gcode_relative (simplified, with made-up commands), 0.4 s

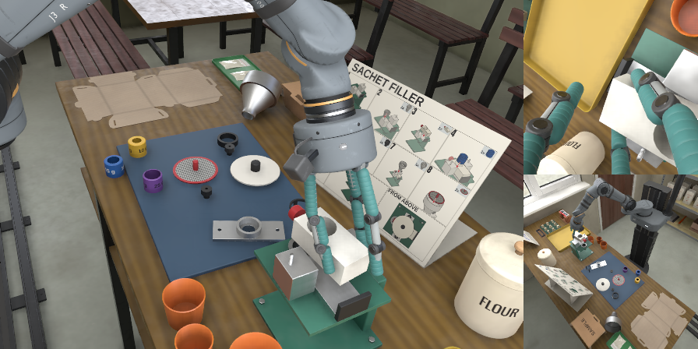R 584 -372 227, 3 -47 -88, -89 39 -23, 61. Base. Camera 206 -679 710, 45 66 -60, 85 -52 7

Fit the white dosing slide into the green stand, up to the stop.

G91 G1 X-5.8 Y-10.8 Z0.4 A0.2 B0.1 C-6.0 S52.1
